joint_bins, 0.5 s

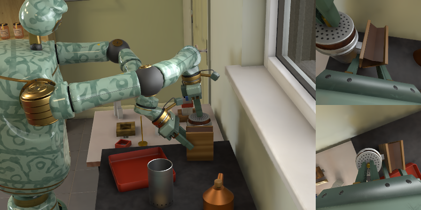R joints 108 7 -101 61 -120 99 -137, 632 -55 158, 16 -7 -98, -33 -94 1, 10. L joints 103 -5 -116 85 -155 67 -103, 571 -120 79, 66 -24 -71, -34 -94 -1, 44. Torso joints 258. Base. Camera 90 -1549 885, 23 89 -40, 96 -27 -5

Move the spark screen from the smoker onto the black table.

146 139 128 140 135 141 120 18 128 128 128 128 128 128 128 79 128 128 128 128
